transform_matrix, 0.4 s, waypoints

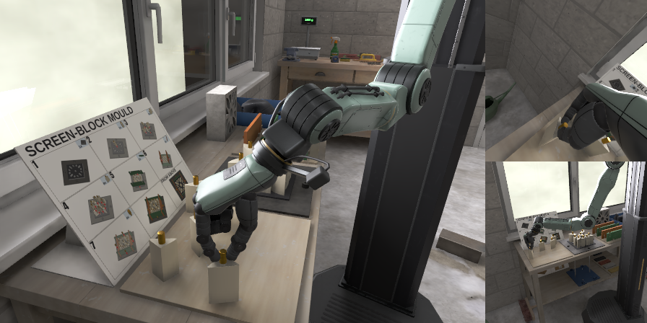R 660 -198 118, 2 -2 -100, 61 -79 3, 0, tips 20 42 148, 22 69 150, 8 53 78, -13 50 70. Base. Camera 1012 54 466, -78 -48 -40, -53 84 2
matrix: 0.792 0.610 0.024 0.660 0.610 -0.792 -0.024 -0.198 0.004 0.033 -0.999 0.118; gripper: 0.000; thumb: 0.020 0.042 0.148; index: 0.022 0.069 0.150; middle: 0.008 0.053 0.078; ring: -0.013 0.050 0.070
base: 0.000 0.000 0.000

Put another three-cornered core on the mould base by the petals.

matrix: 0.792 0.610 0.024 0.659 0.611 -0.791 -0.024 -0.199 0.004 0.033 -0.999 0.194; thumb: 0.021 0.058 0.143; index: 0.024 0.052 0.144; middle: 0.008 0.053 0.077; ring: -0.013 0.051 0.067
